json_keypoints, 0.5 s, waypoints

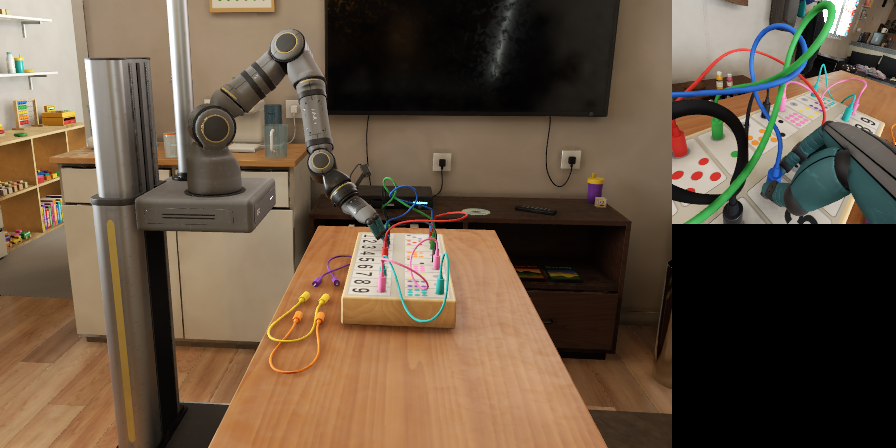R 482 -161 74, 53 18 -83, 33 -94 1, 2, tips 15 29 104, 14 48 105, 6 38 53. Base. Camera 508 -1477 465, -10 96 -26, 99 10 0
{"arm": {"points": [419.3, -182.5, 174.0, 478.9, -151.3, 74.0, 486.0, -171.7, 74.3], "thumb": [14.8, 28.6, 104.0], "index": [14.1, 47.8, 105.2], "middle": [5.6, 37.9, 53.0]}, "base": [0.0, 0.0, 0.000]}

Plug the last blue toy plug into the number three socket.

{"arm": {"points": [419.9, -181.2, 180.1, 477.3, -147.1, 79.5, 486.5, -173.1, 79.6], "thumb": [15.1, 23.9, 104.2], "index": [12.7, 50.9, 104.8]}, "base": [0.0, -0.1, 0.000]}
